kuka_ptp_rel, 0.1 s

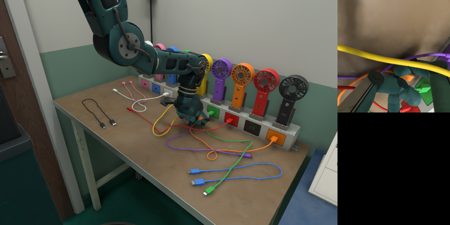R joints 7 9 67 1 -91 2, 450 -47 -1, 43 -6 -90, 89 -14 43, 15, tips 0 29 104, 8 5 136, -8 5 135. Torso joints 831. Base. Camera -111 -419 439, 64 58 -50, 68 -73 1

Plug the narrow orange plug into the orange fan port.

PTP_REL {A1 0.14, A2 -0.36, A3 1.80, A4 -0.10, A5 -1.47, A6 -0.37}
GRIP(0.6)
